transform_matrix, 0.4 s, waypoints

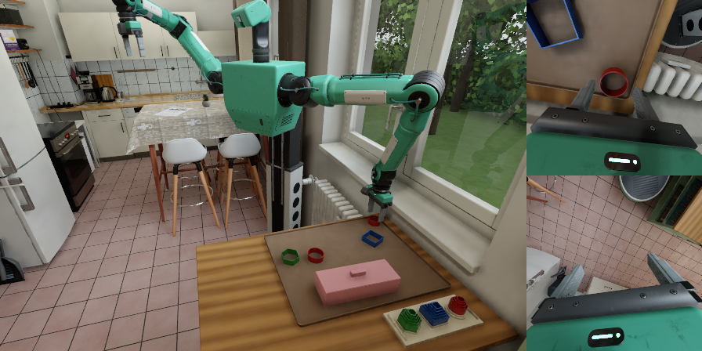R 397 -419 709, 0 0 -100, 0 100 0, 110. L -63 553 52, -1 0 -100, -55 -84 1, 64. Base. Camera 996 850 757, -66 -60 -45, -66 75 -2
right matrix: -1.000 0.000 -0.003 0.397 0.000 1.000 0.001 -0.419 0.003 0.001 -1.000 0.709; gripper: 0.110
left matrix: 0.837 -0.547 -0.005 -0.063 -0.547 -0.837 -0.005 0.553 -0.002 0.007 -1.000 0.052; gripper: 0.064
base: 0.000 0.000 0.000

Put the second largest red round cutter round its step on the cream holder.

right matrix: -1.000 0.000 -0.002 0.397 0.000 1.000 0.002 -0.419 0.002 0.002 -1.000 0.709
left matrix: 0.837 -0.548 -0.006 -0.064 -0.548 -0.837 -0.004 0.554 -0.003 0.007 -1.000 0.026
